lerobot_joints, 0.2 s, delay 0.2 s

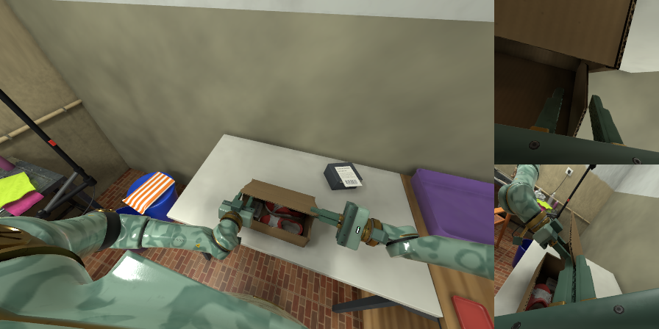R joints 77 45 -127 96 24 52 140, 389 -74 240, 9 99 -7, 67 -1 74, 2. L joints 25 36 -79 105 -22 -81 124, 437 151 132, 94 0 -33, -1 100 -2, 35. Torso joints 485. Base. Camera 101 27 702, 64 23 -74, 33 -94 0
{"right_j1.pos": 76.7, "right_j2.pos": 44.8, "right_j3.pos": -126.9, "right_j4.pos": 95.7, "right_j5.pos": 24.4, "right_j6.pos": 52.1, "right_j7.pos": 139.6, "right_grip.pos": 2, "left_j1.pos": 24.5, "left_j2.pos": 36.3, "left_j3.pos": -79.2, "left_j4.pos": 104.7, "left_j5.pos": -22.2, "left_j6.pos": -80.8, "left_j7.pos": 123.7, "left_grip.pos": 32, "t1.pos": 484.9, "forward.pos": 0.0, "left.pos": 0.0, "turn_left.pos": 0.0}

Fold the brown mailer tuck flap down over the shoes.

{"right_j1.pos": 76.8, "right_j2.pos": 44.8, "right_j3.pos": -127.0, "right_j4.pos": 95.7, "right_j5.pos": 24.3, "right_j6.pos": 52.1, "right_j7.pos": 139.7, "right_grip.pos": 0, "left_j1.pos": 22.9, "left_j2.pos": 37.0, "left_j3.pos": -78.9, "left_j4.pos": 107.0, "left_j5.pos": -22.7, "left_j6.pos": -82.4, "left_j7.pos": 123.5, "left_grip.pos": 32, "t1.pos": 484.9, "forward.pos": -0.2, "left.pos": 0.0, "turn_left.pos": 0.0}
